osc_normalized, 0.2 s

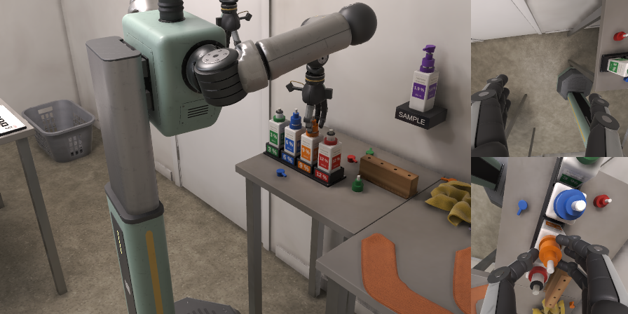R 494 -30 1018, 0 0 -100, 82 57 0, 40, tips 0 -26 145, 23 19 145, 0 32 147, -23 17 144. L 442 428 1157, 0 0 -100, 0 -100 0, 126, tips 0 76 145, 23 -74 147, 0 -74 147, -23 -74 147. Base. Camera -411 -1212 1720, 41 78 -48, 88 -48 -3

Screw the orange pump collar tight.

[0.000, 0.000, 0.000, 0.000, 0.000, 0.000, 0.12, 0.000, -0.016, 0.000, 0.000, 0.043, 0.004, 0.000, 0.016, -0.001, 0.000, 0.054, 0.003, 0.000, 0.000, 0.000, 0.000, 0.000, 0.000, -1.00, 0.000, 0.000, 0.000, 0.000, 0.000, 0.000, 0.000, 0.000, 0.000, 0.000, 0.000, 0.000, 0.000, 0.000, 0.000]
